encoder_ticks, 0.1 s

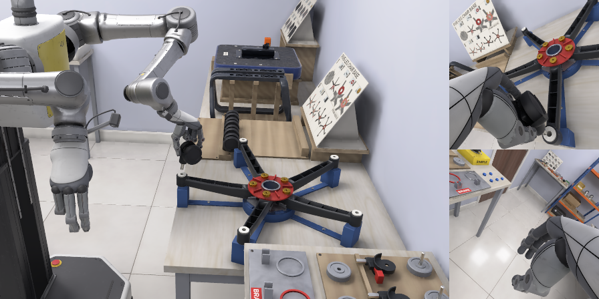R joints 103 122 -105 124 -114 91 -79, 365 -580 1093, 0 0 -100, 17 -99 0, 38, tips 14 24 134, 26 77 136, 7 78 135, -11 44 71. L joints 95 24 -98 121 64 -95 151, 522 -45 969, -3 -2 -100, -85 -52 4, 28, tips 14 -22 134, 16 -84 135, 7 -48 68, -11 -47 60. Torso joints 761. Base. Camera 640 -1289 1620, 0 89 -46, 100 2 4
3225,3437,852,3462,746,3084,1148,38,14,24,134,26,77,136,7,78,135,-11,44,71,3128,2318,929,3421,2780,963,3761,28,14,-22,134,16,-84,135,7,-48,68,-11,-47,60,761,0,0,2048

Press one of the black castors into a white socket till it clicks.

3225,3437,852,3462,746,3084,1148,38,14,24,134,26,77,136,7,78,135,-11,44,71,3120,2307,923,3414,2772,964,3767,13,13,-62,119,21,-45,123,7,-48,68,-11,-46,60,761,0,0,2048
